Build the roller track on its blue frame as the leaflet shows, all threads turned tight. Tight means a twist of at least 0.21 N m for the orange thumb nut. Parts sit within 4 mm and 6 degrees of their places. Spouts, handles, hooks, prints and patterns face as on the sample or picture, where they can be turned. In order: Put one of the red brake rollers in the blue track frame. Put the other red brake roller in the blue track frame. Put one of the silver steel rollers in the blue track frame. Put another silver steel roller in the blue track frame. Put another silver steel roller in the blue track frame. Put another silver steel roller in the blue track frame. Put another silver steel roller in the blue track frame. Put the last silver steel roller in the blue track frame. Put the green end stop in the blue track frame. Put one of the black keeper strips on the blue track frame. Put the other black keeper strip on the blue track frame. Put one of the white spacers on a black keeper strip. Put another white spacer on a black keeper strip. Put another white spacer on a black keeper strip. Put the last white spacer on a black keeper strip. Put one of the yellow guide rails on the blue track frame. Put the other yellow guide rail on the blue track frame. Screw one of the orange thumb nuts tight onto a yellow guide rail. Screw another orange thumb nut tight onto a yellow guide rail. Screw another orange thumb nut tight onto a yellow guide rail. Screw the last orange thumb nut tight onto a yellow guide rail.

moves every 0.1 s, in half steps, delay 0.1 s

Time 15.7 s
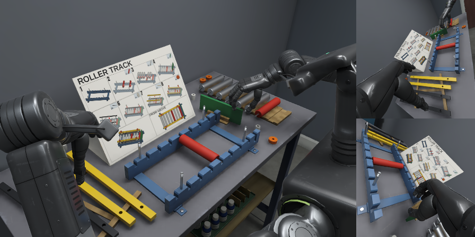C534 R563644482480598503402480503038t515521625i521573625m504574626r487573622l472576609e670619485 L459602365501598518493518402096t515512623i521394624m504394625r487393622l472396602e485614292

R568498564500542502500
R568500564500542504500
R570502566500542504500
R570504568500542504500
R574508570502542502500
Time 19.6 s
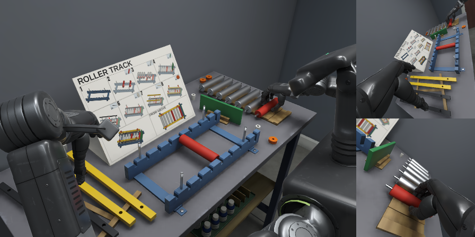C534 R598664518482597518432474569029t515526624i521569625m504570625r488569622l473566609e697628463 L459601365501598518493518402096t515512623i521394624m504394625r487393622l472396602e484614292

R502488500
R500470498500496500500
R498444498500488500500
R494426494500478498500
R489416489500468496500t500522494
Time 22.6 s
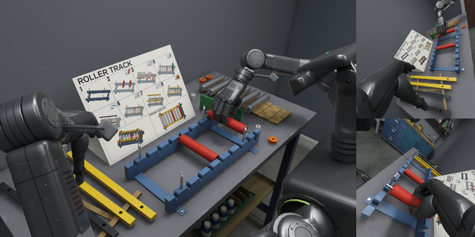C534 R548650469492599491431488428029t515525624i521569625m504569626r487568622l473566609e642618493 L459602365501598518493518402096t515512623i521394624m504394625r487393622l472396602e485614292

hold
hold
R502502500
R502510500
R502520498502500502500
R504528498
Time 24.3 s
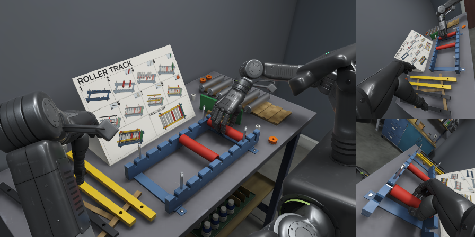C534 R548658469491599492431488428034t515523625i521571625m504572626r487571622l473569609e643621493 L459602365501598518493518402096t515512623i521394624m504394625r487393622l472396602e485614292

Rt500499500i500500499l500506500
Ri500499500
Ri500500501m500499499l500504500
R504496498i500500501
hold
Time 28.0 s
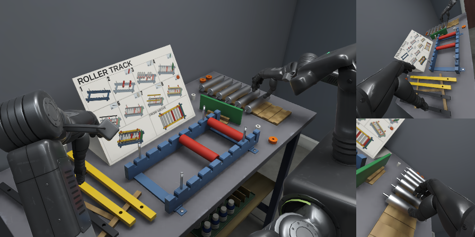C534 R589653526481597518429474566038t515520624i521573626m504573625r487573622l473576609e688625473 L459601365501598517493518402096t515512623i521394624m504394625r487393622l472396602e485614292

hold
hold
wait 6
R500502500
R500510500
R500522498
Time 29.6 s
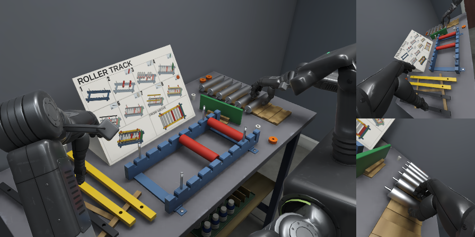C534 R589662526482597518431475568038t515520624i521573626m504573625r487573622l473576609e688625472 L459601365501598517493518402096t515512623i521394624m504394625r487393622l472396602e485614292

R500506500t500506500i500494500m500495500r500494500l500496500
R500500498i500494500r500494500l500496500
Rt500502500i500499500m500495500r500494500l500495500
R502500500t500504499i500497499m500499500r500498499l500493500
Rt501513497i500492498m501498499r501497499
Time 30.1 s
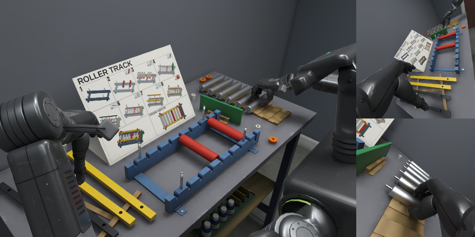C534 R589664526482597518431475567031t515523625i521569626m504569625r487568622l472571609e688625472 L459601365501598518493518402096t515512623i521394624m504394625r487393622l472396602e485614292

Rt502521494i500489497m501496498r501496499
Rt502523494i500488497m500495498r501497499
Rr500496499
Ri499487497
hold
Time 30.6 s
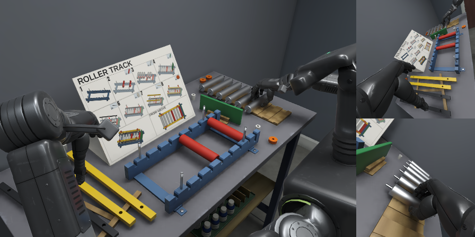C534 R589664527482597518431475567029t515525624i521568625m504569625r488568622l472565609e688626472 L459601365501598517493518402096t515512623i521394624m504394625r487393622l472396602e485614292

R502494498
R502488498
R500466496502498500500
R496436494502492500500
R485412481502484500500
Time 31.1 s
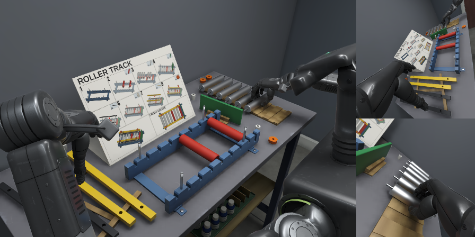C534 R590663526482597518430475567029t516525624i521569626m504569625r487568622l472565609e689625472 L459601366501598517493517402096t515512623i521394624m504394625r487393622l472396602e485614292

R470400464500478500500
R455404443500474498500
R442414430500470496500
R435430420500468496500
R429442416500466498500
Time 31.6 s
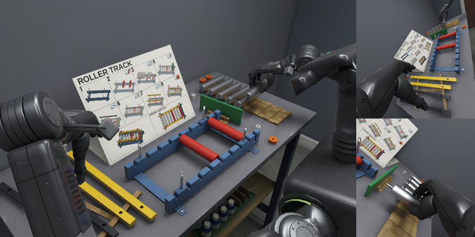C534 R581642517480597515419475554029t516525624i521569626m504569625r487568622l472565609e683623477 L459601365501598517493517402096t515512623i521394624m504394625r487393622l472396602e485614292

R429452414500466498500
R427458412498466496500t500521493e440472537
R425464409498464496500e430468534
R425468407500464496500e426470532
R423472407500462498500e422474529
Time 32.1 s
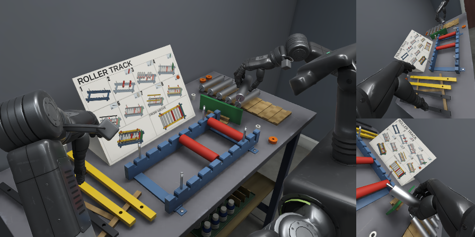C534 R564631496480598509407478529029t516525624i521569626m504569625r487568622l472565609e669618485 L459601365501598517493517402096t515512623i521394624m504394625r487393622l472396602e485614292

R423474407500462498500e418470525
R423476407498462498500
R423480407500462498500
R423482407500462498500
R421484407500462496500t499521494e395476508
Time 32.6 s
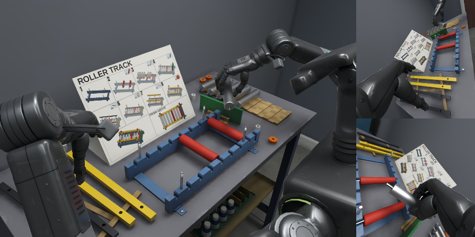C534 R545625474481598503402481498029t516525624i521569626m504569625r487568622l472565609e649611491 L459601365501598518493518402096t515512623i521394624m504394625r487393622l472396602e485614291

R423484407498462496500e394474500
R423486407500462498500e392480494
R425486407500464498500e389482485
R425492407500464498500e389488479
R423496407498466498500e385492471
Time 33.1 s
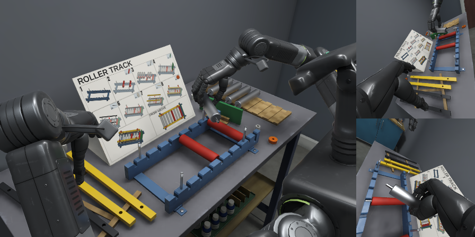C534 R523622449485599497408485464029t515525624i520568626m504569625r487568622l472565609e617605490 L459601365501598518493518402096t515512623i521394624m504394625r487393622l472396602e485614291

R423502407498466498500e388500465
R423506407500468498500e384500455
R425510407500468498500e393502450
R427520410500470498500e395512444
R429530412500472498500e403520440
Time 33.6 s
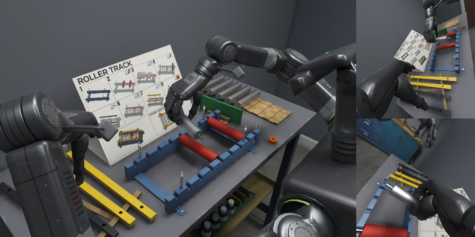C534 R504624427489599493421487440029t515525624i520568626m504569625r487568622l472565609e590605479 L459602365501598517493518402096t515512623i521394624m504394625r487393622l472396602e485614292

R433546416500476500500e409526439
R438562424500482500500e425532444
R451578441500490500500e446540459
R466586458e463544474
R481578475e483542489
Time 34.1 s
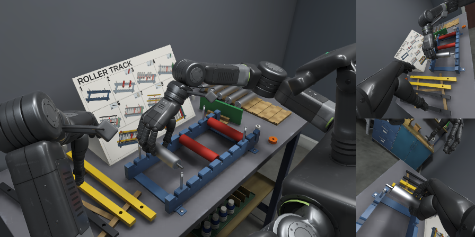C534 R490637410492599492431489429029t515525624i520568626m504569625r487568622l472565609e575611469 L459602365501598518493518402096t515512623i521394624m504394625r487393622l472396602e485614292

R493556488e490532495
R500530496e496518498
hold
R504500500
hold
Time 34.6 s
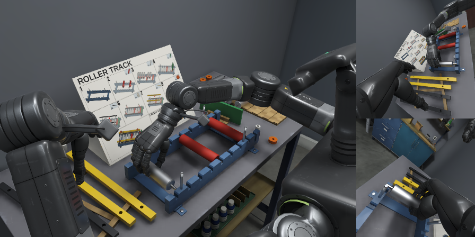C534 R487650406492599492431488428029t515525624i520568626m504569625r487568622l472565609e573617468 L459601365501598518493518402096t515512623i521394624m504394625r487393622l472396602e485614292

hold
hold
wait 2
R506496500
hold
hold
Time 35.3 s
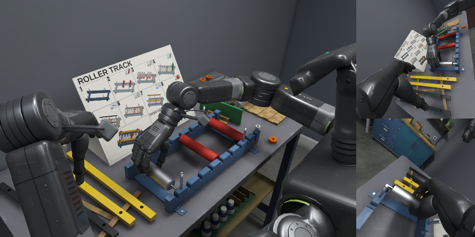C534 R487650406492599492431488428029t515525624i520568626m504569625r487568622l472565609e573617468 L459602365501598518493518402096t515512623i521394624m504394625r487393622l472396602e485614292

hold
R502502500498498500500
R502510500
R502520498498496498500
R502526498
R502528498
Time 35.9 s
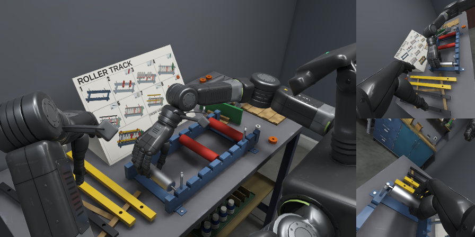C534 R487652406492599491432488428029t515525624i520568626m504569625r487568622l472565609e573619468 L459602365501598518493518402096t515512623i521394624m504394625r487393622l472396602e485614292

R502526500500498500500
R504518500
R504514500t500516496i500490497m501496499r500497499
Rt500505499i500497499m500499500r500499500
R502498500t500499500i500501500m500501500r500501500l500501500
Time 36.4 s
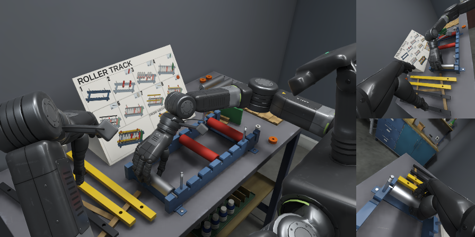C534 R487658406493599490433488427029t515525624i521568626m504569625r487568622l472565609e572623468 L459602365501598518493518402096t515512623i521394624m504394625r487393622l472396602e485614292

Rt500499500i500501500m500502500r500502500l500502500
Rt500499500i500502500m500502500r500502500l500503500
Rt500498500i500502500m500503500r500503500l500503500
Ri500503500m500502500l500503500
Rm500501500r500502500
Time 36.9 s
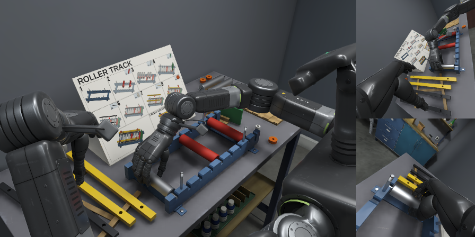C534 R487658406493599490433488427035t515522624i521571626m504572625r487571622l472569609e572623468 L459602365501598518493518402096t515512623i521394624m504394625r487393622l472396602e485614292

R504492500r500502500l500506500
R504484500
R508470506500502500500t500499500m500501500l500505500
R513454517500506502500e511470511
R530444538500512502500e532462530
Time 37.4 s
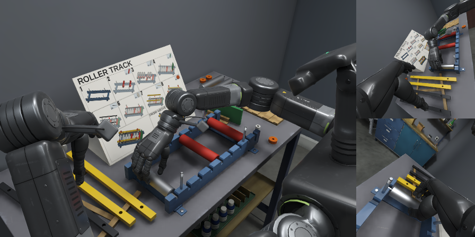C534 R487655407493599490432488427038t515521624i521573626m504573625r487573622l472575609e573622468 L459602365501598518493518402096t515512623i521394624m504394625r487393622l472396602e485614292

R550446565500520502500e559462552
R567456588500526502500e580474565
R574464599500528502500e596478568
R574470599500530504500e599482560
R574474597500530502500e601484552
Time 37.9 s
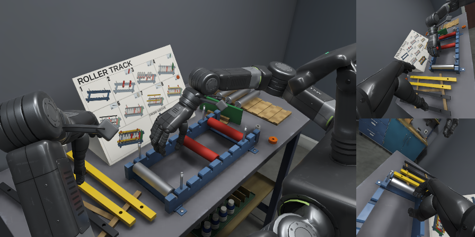C534 R502644427489599492419486443038t515520624i521573626m504574625r487573622l472576610e593614483 L459601365501598518493518402096t515512623i521394624m504394625r487393622l472396602e485614292

R574476599500532502500e604486544
R574476599500534502500
R574478599502536502500
R576478599502536502500
R574480599500536504500
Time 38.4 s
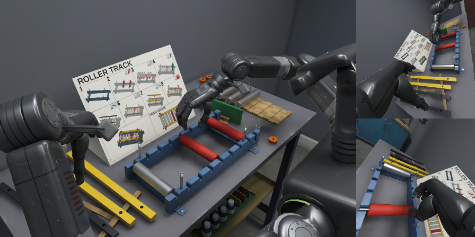C534 R518639448485599496407484466038t515520624i521573626m504574625r487573622l472576610e614612491 L459601365501598518493518402096t515512623i521394624m504394625r487393622l472396602e485614291

R574480599500536504500e602496508
R574480601500538502500
R574480599502538502500
R574482599502538504500
R574484599502536504500
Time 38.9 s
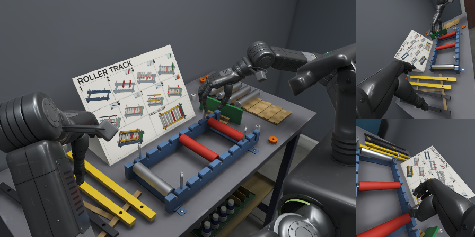C534 R535635472481598501402481496038t515520624i521573626m504574625r487573622l472576610e639612493 L459602365501598518493518402096t515512623i521394624m504394625r487393622l472396602e485614292

R574486601500536502500
R574488601500538502500e577506483
R574490599500538504500
R576492599502536504500
R574500599502536502500
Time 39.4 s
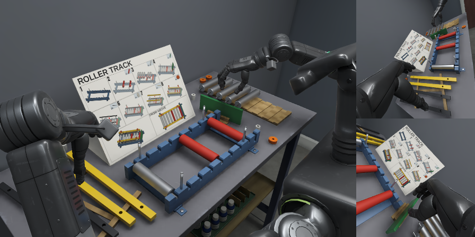C534 R553632497479598508406478526038t515520624i521573626m504574625r487573622l472576610e659614489 L459601365501598518493518402096t515512623i521394624m504394625r487393622l472396602e485614291

R572506600502534502500
R572512598500534502500
R574520599500532504500
R571534592502532504500
R567552588502530502500
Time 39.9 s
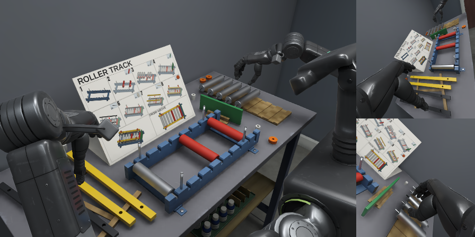C534 R572636523480597514419475553038t515520624i521573626m504574625r487573622l472576610e673620483 L459601365501598518493518402096t515512623i521394624m504394625r487393622l472396602e485614291

R554568571500528502500
R541580553500524502500
R524576531502518502500
R513558515502510500500
R506532504
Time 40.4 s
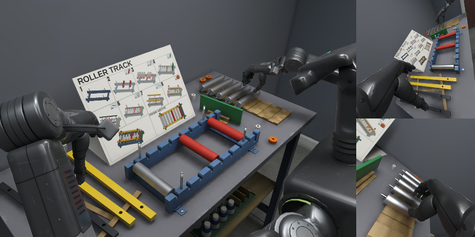C534 R581652535481597518429474566038t515520624i521573626m504574625r487573622l472576609e679624480 L459601365501598517493518402096t515512623i521394624m504394625r487393622l472396602e485614291

R502512500500502500500
R500502498
hold
hold
hold
hold
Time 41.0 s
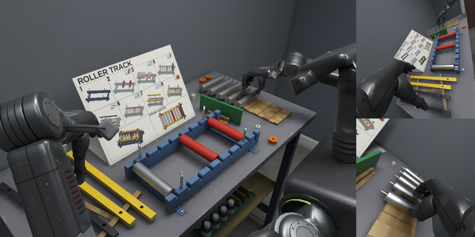C534 R581655535482597518430474567038t515520624i521573626m504574625r487573622l472576610e679624480 L459601365501598517493518402096t515512623i521394624m504394625r487393622l472396602e485614291

R500498498
hold
R500498498
R500498498
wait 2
R502504498
R502510498
R502522498
R500530500
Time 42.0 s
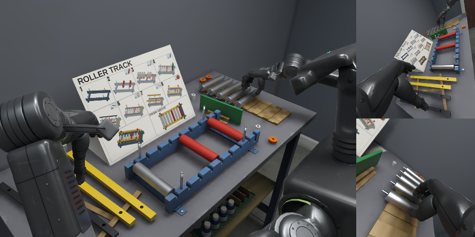C534 R581657535482597518430474567038t515520624i521573626m504574625r487573622l472576609e679624480 L459601365501598517493518402096t515512623i521394624m504394625r487393622l472396602e485614291

R500534500
R500528498
R502522498
R502514498t500503500i500496500m500497500r500496500l500498500
R500506498t500505500i500493500m500495500r500494500l500496500
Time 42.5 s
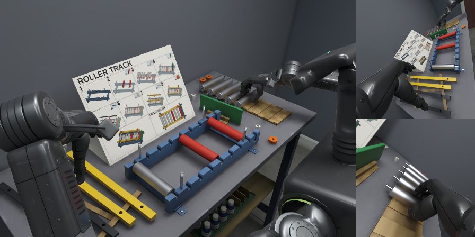C534 R580664535482597518430474567038t515520624i521573626m504574625r487573622l472576610e679625480 L459601365501598517493518402096t515512623i521394624m504394625r487393622l472396602e485614291

Rt500505500r500494500l500496500
Rt500505500i500498499m500495500r500494500l500495500
R502500500t500503499i500496499m500499500r501498499l500494500
Rt501512497i500492498m500498499r501497499l500493500
Rt502520494i500488497m501496498r501496499
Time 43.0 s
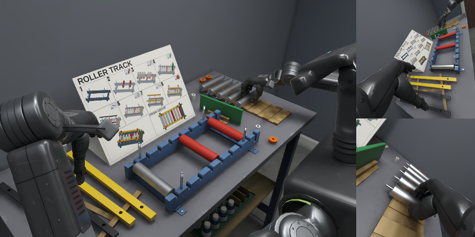C534 R580664535482597518430474567030t515523624i521568626m504569625r488568622l472567610e679625480 L459601365501598517493518402096t515512623i521394624m504394625r487393622l472396602e485614292

Rt502522494i500487497m501495498r500497499
Rr500496499
hold
R502494500
R502488500
R500468498500498500500
R496440492500494500500
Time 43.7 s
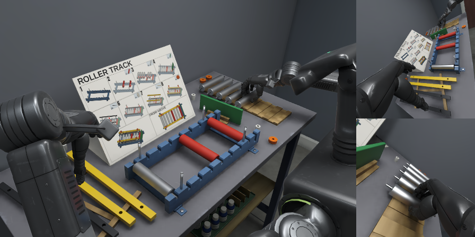C534 R580664535482597518430475567029t516525624i521568626m504569625r487568622l472565610e679625480 L459602365501598517493517402096t515512623i521394624m504394625r487393622l472396602e485614292

R487414479500486500500
R476402463500480500500e487480511
R461406444500474498500
R450418427502470498500
R443436416500470496500
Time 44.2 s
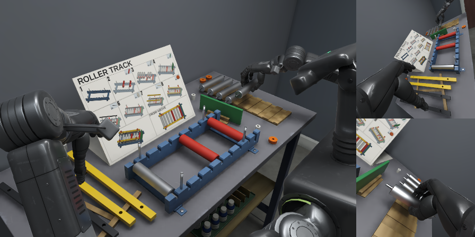C534 R576646529480597515423475558029t516524624i521568626m504568625r487567622l472565610e677622481 L459601365501598517493518402096t515512623i521394624m504394625r487393622l472396602e485614291

R441448412500470498500
R437456408500468496500
R435462406500466498500e455476521
R436468404500464496500
R436474404500464498500
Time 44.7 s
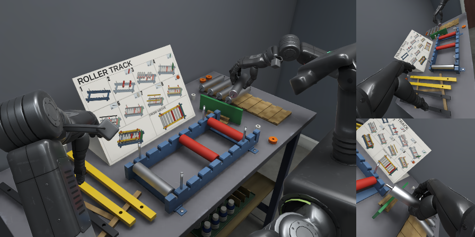C534 R561634508480597511409477536029t516524624i521568626m504568625r487567622l472565610e667618486 L459601365501598517493517402096t515512623i521394624m504394625r487393622l472396602e485614291

R434478402498464496500
R434482402498464498500
R434484402500464498500e427476516
R434486402500462498500e425472512
R434486404500462496500
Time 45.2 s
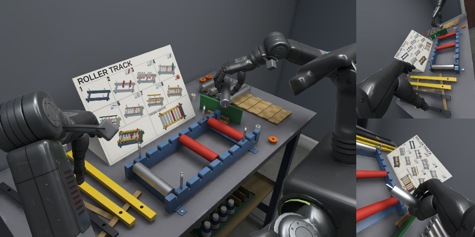C534 R545630485480598504402480507029t516525624i521568626m504568625r487567622l472565610e651613491 L459601365501598517493518402096t515512623i521394624m504394625r487393622l472396602e485614292

R434490404498462496500
R434494404498464498500
R434494402500464498500
R434496402500464498500e398484490
R434500402500464498500
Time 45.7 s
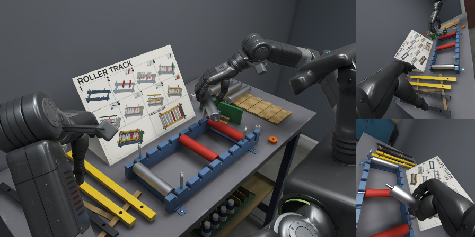C534 R528628461483599498404483476029t516525624i521568626m504568625r487567622l472565610e630608492 L459602365501598517493517402096t515512623i521394624m504394625r487393622l472396602e485614291

R434504402500466498500
R436508402500466498500
R436512404500468498500e396500466
R435518406498468498500e398504460
R437528408500470498500
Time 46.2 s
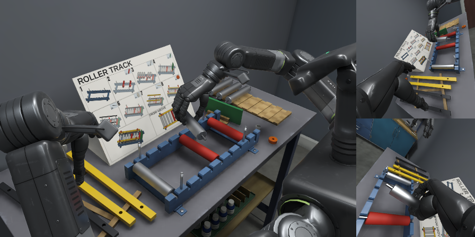C534 R511630437487599494415486450029t516525624i521568626m504568625r487567622l472565610e604607487 L459602365501598518493518402096t515512623i521394624m504394625r487393622l472396602e485614291

R441542412500472498500
R448558423500474498500
R461570442498478500500
R476566465498484500500e463540480
R491550483500492500500
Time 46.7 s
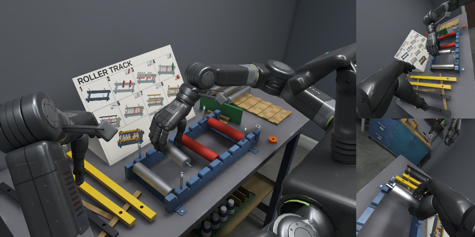C534 R497642417491599492428488431029t516525624i521568626m504568625r487567622l472565610e584613477 L459602365501598518494518402096t515512623i521394624m504394625r487393622l472396602e485614292

R498528494500496500500
hold
hold
hold
hold
Rt500521494
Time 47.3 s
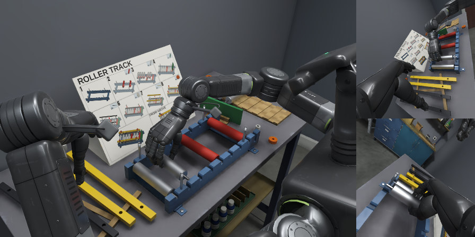C534 R495650415492599491431488428029t516525624i521568626m504568625r487567622l472565610e582617476 L459602365501598518493518402096t515512623i521394624m504394625r487393622l472396602e485614292

R504498502
R506498502
hold
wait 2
R502502498
R502510498500498500500
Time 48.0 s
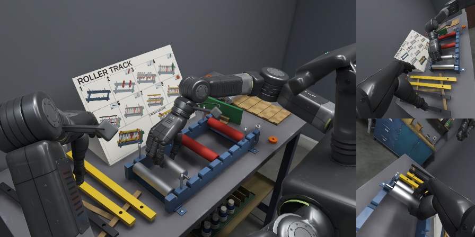C534 R496650416492599491431488428029t516525624i521568626m504568625r487567622l472565610e582617476 L459602365501598518493518402096t515512623i521394624m504394625r487393622l472396602e485614292

R502520498500496500500
R502526498500496500500
R502528498
R504526498498498500500
R504518500
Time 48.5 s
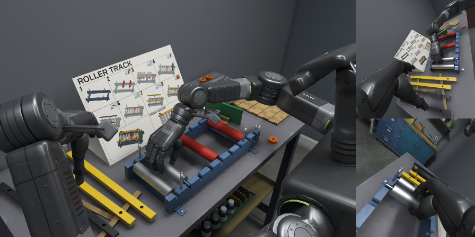C534 R496656415493599491433488427029t516525624i521568626m504568625r487567622l472565610e581621476 L459602365501598518493518402096t515512623i521394624m504394625r487393622l472396602e485614292

R502512500t500516496i499490497m500497499
Rt500505499i500497499m500499500r500499500
R502500500t500499500i500501500m500501500r500501500l500501500
Rt500499500i500502500m500502500r500502500l500502500
Rt500499500i500502500m500503500r500502500l500503500
